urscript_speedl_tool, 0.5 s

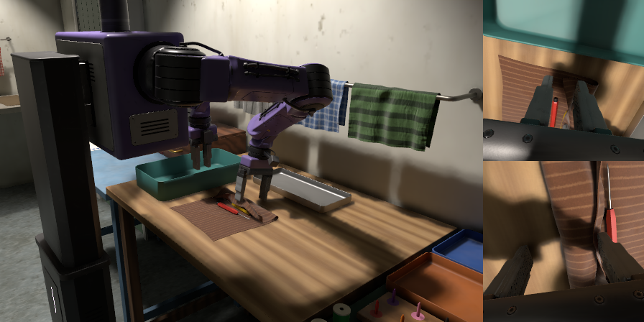R 25 505 1169, -17 98 -14, -77 -22 -60, 85. L -129 424 1238, 0 100 0, 79 0 61, 29. Base. Camera 536, 0 32 95, 100 1 0

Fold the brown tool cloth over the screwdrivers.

speedl(in_tool([0.011, 0.024, -0.088, 0.24, 0.00, 0.00]), a=5) # right
rq_move(32) # right
speedl(in_tool([0.000, 0.000, 0.000, 0.00, 0.00, 0.00]), a=5) # left
rq_move(176) # left
set_base([0.000, 0.000, 0.000])
